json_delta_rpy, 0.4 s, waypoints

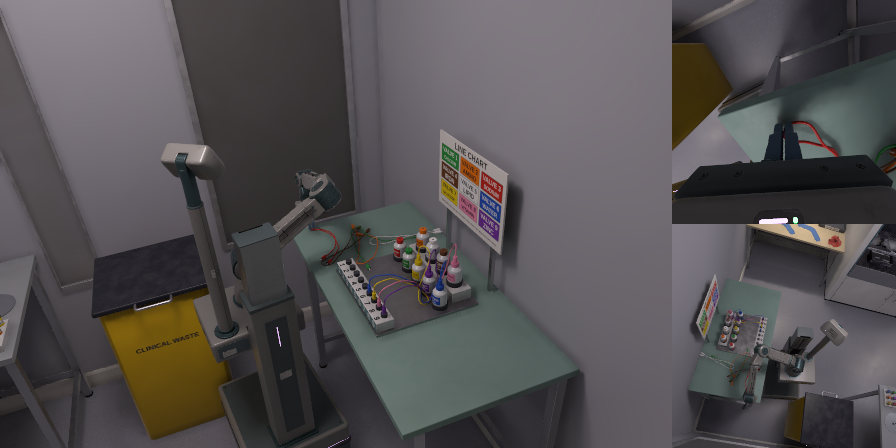R 323 -367 22, -20 7 -98, -35 -94 0, 3. Base. Camera -1606 340 1295, 78 -33 -53, -44 -89 -9

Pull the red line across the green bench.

{"arm": {"position": {"x": -0.1, "y": -0.1, "z": 0.1}, "grip": 0.00}, "base": {"forward": 0.1, "left": 0.0, "turn_left": 0.0}}
